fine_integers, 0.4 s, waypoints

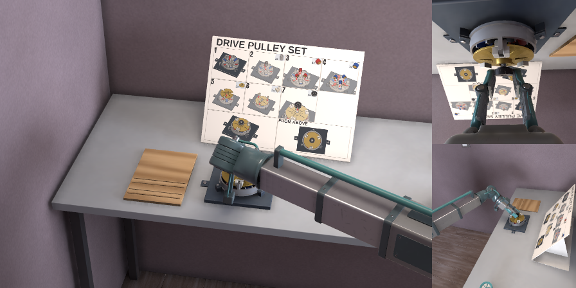R 696 -473 83, -1 -76 -65, 100 -1 0, 31. Base. Camera 457 972 1185, 17 -80 -58, -98 -20 0
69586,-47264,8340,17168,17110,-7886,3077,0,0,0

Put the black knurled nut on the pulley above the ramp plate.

69567,-47259,8294,17383,16920,-7931,4394,-12,0,0
